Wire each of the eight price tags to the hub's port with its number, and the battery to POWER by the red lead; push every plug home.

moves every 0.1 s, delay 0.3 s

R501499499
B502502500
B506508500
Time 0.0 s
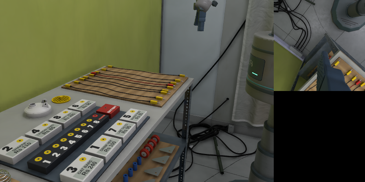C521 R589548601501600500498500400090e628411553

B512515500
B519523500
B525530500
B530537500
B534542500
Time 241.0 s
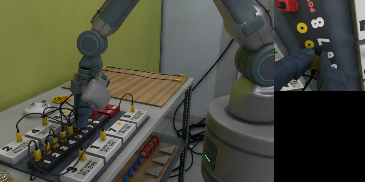C521 R459596422482598490552501415010e537466432

hold
R502499501501500499500
R503499501503500495500
R505499502505500490500
R506500502506500488500
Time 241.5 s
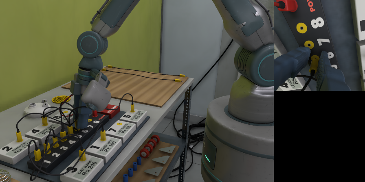C521 R459597422482598490552501415019e537466432

R507501502507500488500
R505502502
R502503501
R501502501500500500500
hold
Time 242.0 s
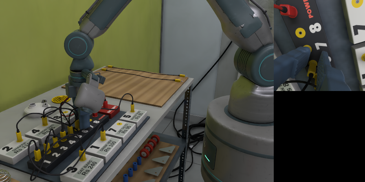C521 R461598423500600500552500415019e532470429

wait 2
R500498500
R498498498
R497499497
R496499497
R496499497
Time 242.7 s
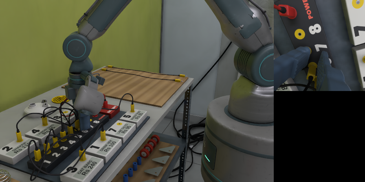C521 R461598423500600500552500415019e531470429

R496499497
R496499497
hold
hold
hold
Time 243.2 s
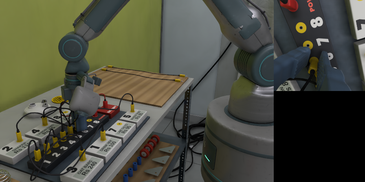C521 R458599422500600500552500415019e530472428

R501497500504500493500
R500496501507500488500
R499497500506500490500
hold
R502498501
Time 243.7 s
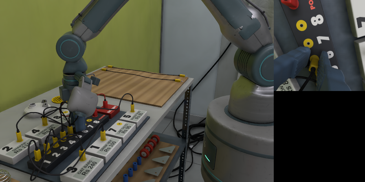C521 R458598421506600504552500415019e526475426

hold
hold
R501499500500500500481
R501498500
hold
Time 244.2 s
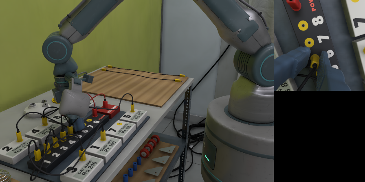C521 R457598422512599507552500415019e525477426

hold
R501499499500500501500
R501501499498500503500
R501504499496500505500
R500507499495500508500
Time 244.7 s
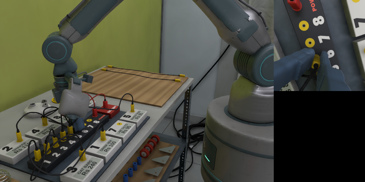C521 R457598422512599508552500414011e525476426

R499509499495500508500
R499509499496500506500
R500508499
hold
hold
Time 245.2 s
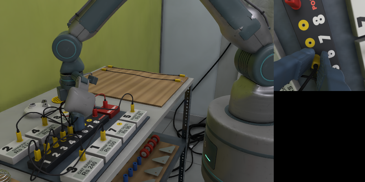C521 R457598422501600502552501414011e529473428

R501508499501500498500
R501508500502500496500
R502507500
hold
hold
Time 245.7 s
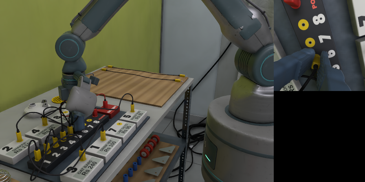C521 R457598422502600502552501414010e527474427

R501502500
R501499500500500499510
R501498500500500500506
hold
hold
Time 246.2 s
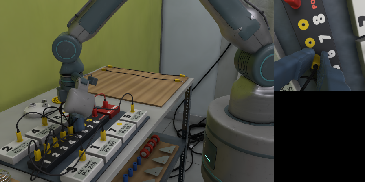C521 R457599422504600503552500414010e528474427

hold
R501498500499500502500
R501497500497500504500
R501497500
hold
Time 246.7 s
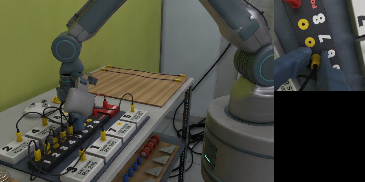C521 R457598421503600503552501414017e528473427

hold
R501499500500500500483
hold
hold
R501498500
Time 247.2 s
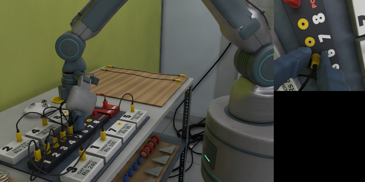C521 R457598421500600500552500414017e529472428

R501500500
R501502500
R501505500
R501508500
R501509500
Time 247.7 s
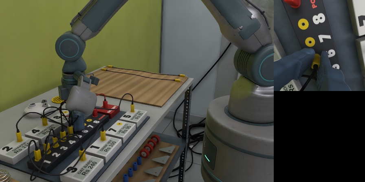C521 R457598422500600500552500414011e529472428

hold
hold
R501503500
R501499500500500500510
R501499500500500500507
hold
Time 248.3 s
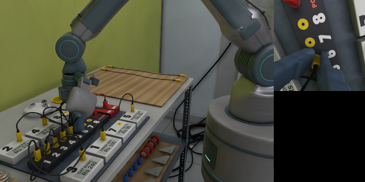C521 R457599422500600501552500414010e529473428

hold
R501497500
R503487501
R504474501
R504460501
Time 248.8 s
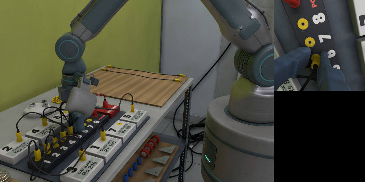C521 R457599421500600501552500414018e529473428

R503451501
R502446501
R502445501
R503445503
R506447508500501499500
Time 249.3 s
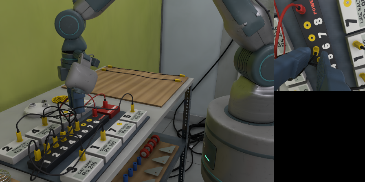C521 R458578422500600501552501414018e539464429

R513453519500502497500
R520462530500504495500
R526474539499505492500
R529484544499506490500
R530491547500508489500
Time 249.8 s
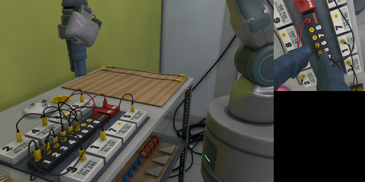C521 R463552429503600500549499413018e551457433

R532495548500508489500
R533499547500508489500
R533503547500508488500
R532508547500508488500
R531511547500508488500
